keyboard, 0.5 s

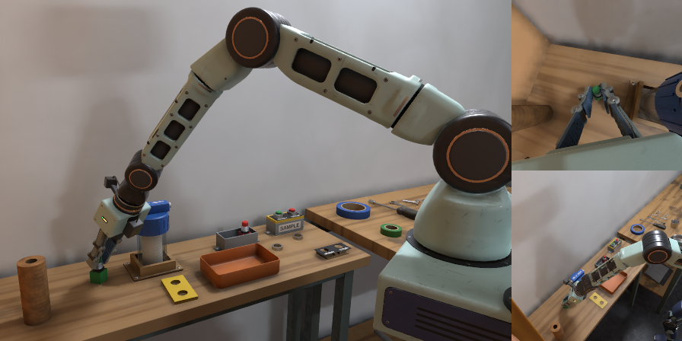R -352 441 884, -48 83 28, 50 0 86, 20. Camera 505, 1 24 97, 100 -3 0

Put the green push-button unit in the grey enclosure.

> d2 r14 s1 x8
